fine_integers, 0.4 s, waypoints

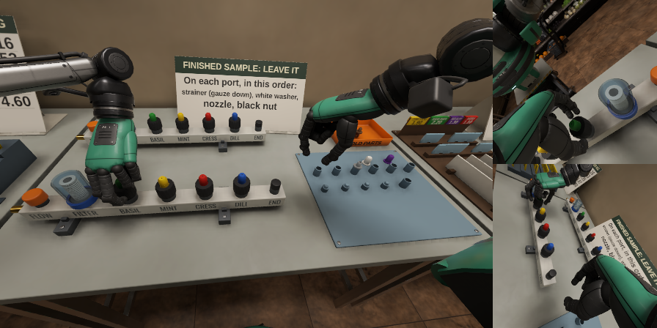R 368 -260 171, 0 0 -100, 82 57 0, 13, tips 15 27 124, 15 66 126, 7 43 74, -10 40 66, -22 39 59. L 462 115 92, 0 0 -100, 97 -24 0, 45, tips 15 -17 125, 24 -76 125, 6 -77 125, -10 -40 66, -22 -39 59. Base. Head -19 36. Camera 149 -29 408, 67 -26 -69, -32 -95 5
36776,-25962,17127,-14510,-27814,2,1284,1525,2697,12433,1485,6616,12571,666,4345,7368,-1006,4010,6580,-2176,3931,5938,46248,11526,9208,24724,19354,-9,4481,1519,-1679,12454,2401,-7650,12537,616,-7670,12493,-975,-3987,6581,-2154,-3917,5937,0,0,0,-3304,6198

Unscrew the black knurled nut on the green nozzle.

36804,-25926,17149,-14514,-27816,6,1327,1510,2701,12433,1486,6572,12568,660,4353,7387,-1015,4045,6583,-2157,3955,5923,46317,11609,9202,24458,19713,27,3963,1519,-2179,12454,2401,-7200,12537,616,-7270,12493,-979,-3978,6575,-2135,-3926,5940,2,6,-2,-3302,6198
